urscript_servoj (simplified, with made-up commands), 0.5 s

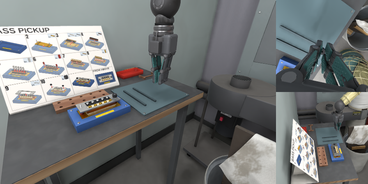R joints 156 30 -5 101 -32 -54 -86, 689 -501 95, -1 -1 -100, -100 4 1, 10. Torso joints 499. Camera 455 -71 274, 55 -71 -44, -79 -62 1
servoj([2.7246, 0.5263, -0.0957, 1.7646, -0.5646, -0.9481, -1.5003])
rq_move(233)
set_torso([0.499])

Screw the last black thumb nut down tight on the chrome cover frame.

servoj([2.5951, 0.5564, 0.2011, 1.7234, -0.7037, -1.0269, -2.0372])
rq_move(239)
